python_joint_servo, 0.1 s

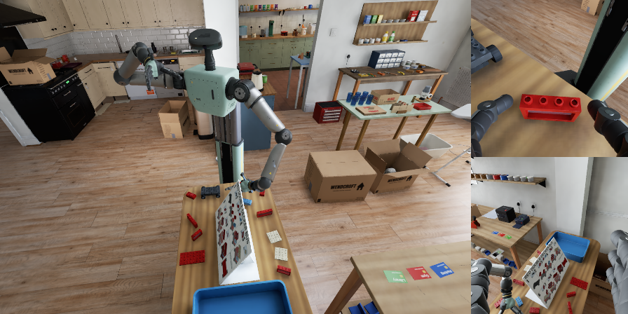R joints 97 51 -42 133 -58 6 -144, 430 2 1570, 41 86 -29, 90 -43 1, 126, tips 0 -75 145, 23 74 147, 0 74 147, -23 74 147. L joints 4 55 -43 75 -69 26 62, 235 266 834, -23 -80 -55, -96 29 -2, 83, tips 0 52 145, 23 -95 135, 0 -48 147, -23 -95 135. Torso joints 921. Base. Camera 1146 782 1883, -69 -40 -61, -48 88 -3
right.servo_j([1.693, 0.891, -0.733, 2.320, -1.018, 0.112, -2.511])
right.gripper.move(0.126)
right.move_thumb(0.000, -0.075, 0.145)
right.move_index(0.023, 0.074, 0.147)
right.move_middle(0.000, 0.074, 0.147)
right.move_ring(-0.023, 0.074, 0.147)
left.servo_j([0.068, 0.957, -0.751, 1.308, -1.212, 0.461, 1.081])
left.gripper.move(0.083)
left.move_thumb(0.000, 0.052, 0.145)
left.move_index(0.023, -0.095, 0.135)
left.move_middle(0.000, -0.048, 0.147)
left.move_ring(-0.023, -0.095, 0.135)
torso.move(0.921)
base.move(0.000, 0.000, 0.000)

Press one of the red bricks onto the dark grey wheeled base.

left.servo_j([0.067, 0.958, -0.750, 1.311, -1.212, 0.461, 1.083])
left.gripper.move(0.082)
left.move_thumb(0.000, 0.051, 0.145)
left.move_index(0.023, -0.101, 0.130)
left.move_middle(0.000, -0.049, 0.147)
left.move_ring(-0.023, -0.101, 0.130)
